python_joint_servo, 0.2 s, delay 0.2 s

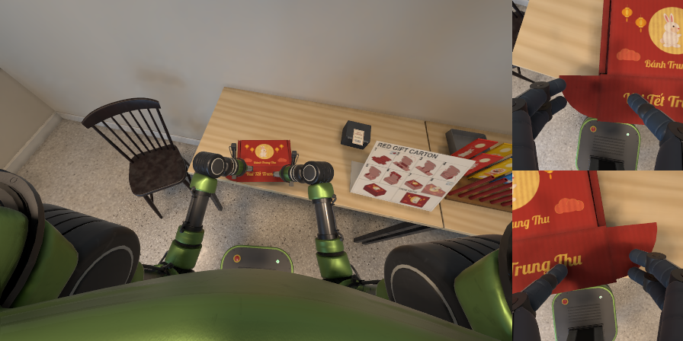R joints -10 -12 119 32 -80 94, 461 -114 928, 38 -8 -92, -2 -100 8, 72, tips 0 -45 146, 12 45 146, -12 44 146. L joints -12 -12 124 29 -81 98, 462 113 962, 42 10 -90, 5 -100 -8, 72, tips 0 45 145, 12 -45 147, -12 -44 147. Torso joints 709. Base. Camera 94 4 1694, 44 3 -90, 7 -100 0
right.servo_j([-0.182, -0.208, 2.074, 0.551, -1.402, 1.647])
right.gripper.move(0.072)
right.move_thumb(0.000, -0.045, 0.146)
right.move_index(0.012, 0.045, 0.146)
right.move_middle(-0.012, 0.044, 0.146)
left.servo_j([-0.206, -0.210, 2.167, 0.507, -1.422, 1.719])
left.gripper.move(0.072)
left.move_thumb(0.000, 0.045, 0.145)
left.move_index(0.012, -0.045, 0.147)
left.move_middle(-0.012, -0.044, 0.147)
torso.move(0.709)
base.move(0.000, 0.000, 0.000)

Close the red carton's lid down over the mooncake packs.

right.servo_j([-0.180, -0.209, 2.011, 0.559, -1.378, 1.630])
right.move_index(0.012, 0.044, 0.146)
right.move_middle(-0.012, 0.043, 0.146)
left.servo_j([-0.203, -0.226, 2.058, 0.531, -1.368, 1.691])
